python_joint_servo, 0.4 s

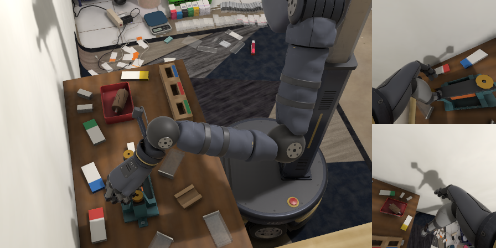R joints 98 18 -78 100 -117 97 -103, 542 5 403, 0 0 -100, 100 0 0, 96, tips 15 -12 123, 21 106 124, 4 106 125, -13 107 122, -28 104 102. L joints 6 33 13 101 19 -78 22, 507 481 110, 0 0 -100, -88 -47 1, 38, tips 15 -20 124, 24 -73 125, 7 -73 125, -10 -41 64, -22 -40 58. Torso joints 751. Camera 360 993 1029, 0 -62 -79, -100 1 -1
right.servo_j([1.713, 0.310, -1.362, 1.742, -2.037, 1.687, -1.789])
right.gripper.move(0.096)
right.move_thumb(0.015, -0.012, 0.123)
right.move_index(0.021, 0.106, 0.124)
right.move_middle(0.004, 0.106, 0.125)
right.move_ring(-0.013, 0.107, 0.122)
right.move_little(-0.028, 0.104, 0.102)
left.servo_j([0.100, 0.573, 0.230, 1.759, 0.333, -1.357, 0.379])
left.gripper.move(0.038)
left.move_thumb(0.015, -0.020, 0.124)
left.move_index(0.024, -0.073, 0.125)
left.move_middle(0.007, -0.073, 0.125)
left.move_ring(-0.010, -0.041, 0.064)
left.move_little(-0.022, -0.040, 0.058)
torso.move(0.751)

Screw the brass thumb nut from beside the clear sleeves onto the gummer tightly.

right.servo_j([1.713, 0.311, -1.361, 1.744, -2.037, 1.688, -1.788])
left.servo_j([0.101, 0.582, 0.241, 1.742, 0.346, -1.344, 0.365])
left.move_ring(-0.010, -0.040, 0.065)
left.move_little(-0.021, -0.039, 0.060)
